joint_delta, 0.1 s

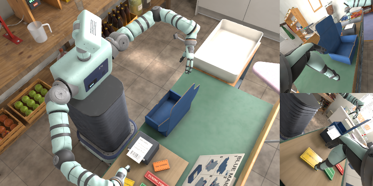R joints 65 55 -19 63 154 -142 -27, 554 -326 95, 0 2 -100, -23 97 2, 70, tips 12 -3 104, 17 79 107, 3 81 105. L joints 35 95 -10 101 151 -74 4, 474 327 194, -11 -35 -93, -77 62 -14, 81, tips 13 10 103, 18 -89 104, 4 -89 105. Torso joints 189. Base. Camera 842 -472 1175, -38 43 -82, 80 60 -6

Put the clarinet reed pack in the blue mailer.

R500500500500499500501496t500508501i500503500m500497500 L501499499500499500501500t500500500i500500500m500500500 B500500500
